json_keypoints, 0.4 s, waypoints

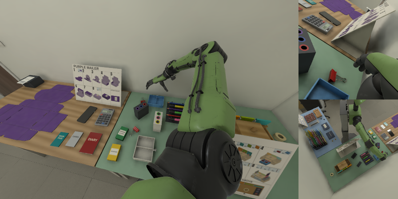R 452 -550 126, -3 5 -100, 87 50 0, 96, tips 15 -32 111, 21 125 112, 4 125 113, -13 126 108. Base. Head -49 46. Camera 103 -61 638, 46 -52 -72, -75 -66 0
{"arm": {"points": [456.0, -555.8, 246.2, 402.0, -578.8, 126.5, 502.4, -520.6, 126.3], "thumb": [15.2, -31.8, 111.2], "index": [21.2, 124.8, 111.5], "middle": [4.1, 125.2, 112.7], "ring": [-12.9, 125.6, 108.3]}, "base": [0.0, 0.0, 0.000], "head": [-0.851, 0.800]}

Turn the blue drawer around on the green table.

{"arm": {"points": [456.2, -555.8, 193.8, 402.2, -578.6, 74.1, 502.4, -520.3, 73.9], "thumb": [15.2, -32.2, 111.4], "index": [21.1, 124.3, 111.8], "middle": [4.1, 126.2, 112.5]}}
